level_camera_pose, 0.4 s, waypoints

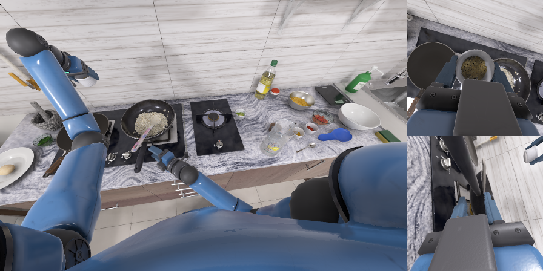R -241 589 301, -82 16 55, -2 -97 25, 38. L -522 355 552, -14 81 56, 97 0 24, 69. Base. Head -10 56. Camera 713, 0 83 56, 100 0 0
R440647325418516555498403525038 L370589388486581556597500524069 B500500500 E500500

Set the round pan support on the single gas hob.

R424651337418516555497403525032 L370589388486581556597500524059 E501500
